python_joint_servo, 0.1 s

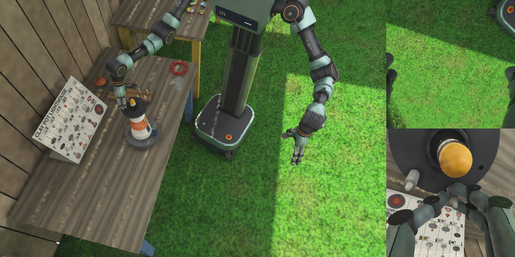R joints 52 8 47 7 -89 -53, 696 -310 321, 17 2 -98, 66 74 13, 2, tips 0 -10 146, 12 9 147, -12 9 146. L joints 15 50 88 51 -103 33, 467 511 338, 1 -1 -100, -83 -56 0, 126, tips 0 79 143, 12 -78 144, -12 -78 144. Torso joints 881. Base. Camera 1168 414 1444, -42 -26 -87, -54 84 0
right.servo_j([0.900, 0.140, 0.815, 0.125, -1.545, -0.925])
right.gripper.move(0.002)
right.move_thumb(0.000, -0.010, 0.146)
right.move_index(0.012, 0.009, 0.147)
right.move_middle(-0.012, 0.009, 0.146)
left.servo_j([0.254, 0.875, 1.544, 0.882, -1.798, 0.576])
left.gripper.move(0.126)
left.move_thumb(0.000, 0.079, 0.143)
left.move_index(0.012, -0.078, 0.144)
left.move_middle(-0.012, -0.078, 0.144)
torso.move(0.881)
base.move(0.000, 0.000, 0.000)

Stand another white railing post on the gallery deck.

right.servo_j([0.899, 0.140, 0.799, 0.125, -1.526, -0.927])
right.gripper.move(0.000)
right.move_thumb(0.000, -0.004, 0.144)
right.move_index(0.012, 0.004, 0.145)
right.move_middle(-0.012, 0.005, 0.145)
left.move_thumb(0.000, 0.080, 0.143)
left.move_index(0.012, -0.078, 0.145)
left.move_middle(-0.012, -0.077, 0.145)
